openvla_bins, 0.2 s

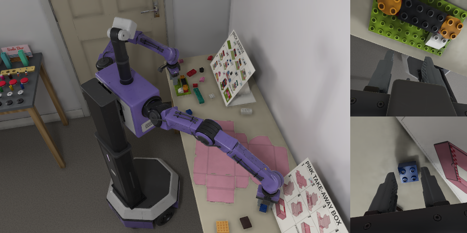R 419 410 1532, 5 67 74, 94 22 -25, 39. L -10 -231 2103, 6 67 74, 36 68 -64, 47. Base. Camera 1479, -5 -67 -74

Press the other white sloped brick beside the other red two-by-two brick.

128 128 128 128 128 128 106 122 107 157 127 106 105 129 128 128 128
